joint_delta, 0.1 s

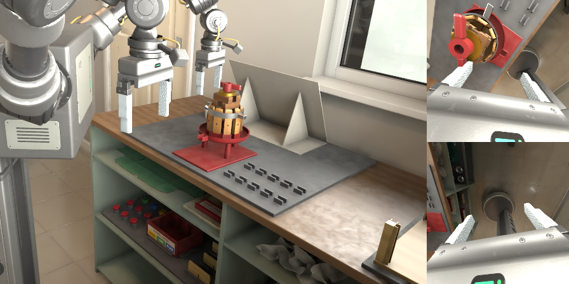R joints 160 52 -113 141 -79 52 -150, 300 -320 328, 0 0 -100, -57 -82 0, 110. L joints 133 25 -117 110 -70 33 -44, 484 198 256, 0 0 -100, -57 -82 0, 105. Torso joints 681. Base. Camera 320 -1095 598, 14 92 -38, 99 -12 8

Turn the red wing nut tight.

R498501498500500497498500 L494503458432493510411501 T501 B500500500
